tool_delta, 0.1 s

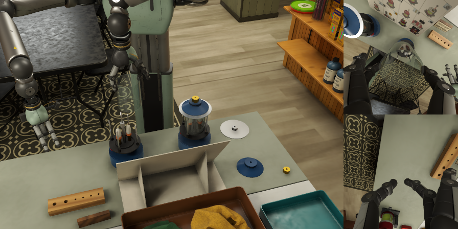R -536 942 1044, 0 100 0, 60 0 -80, 15, tips 0 -17 145, 23 96 135, 0 16 147, -23 103 129. L -181 729 1098, 2 100 1, -77 2 -64, 86, tips 0 54 145, 23 -79 145, 0 -50 147, -23 -80 145. Base. Camera 1146, -1 63 78, 100 2 0

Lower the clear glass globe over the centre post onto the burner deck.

R500500500t500500500i500504496m500501500r500500500 L472524509499501511485t500492501i500500500m500512500r500500500 B500500500
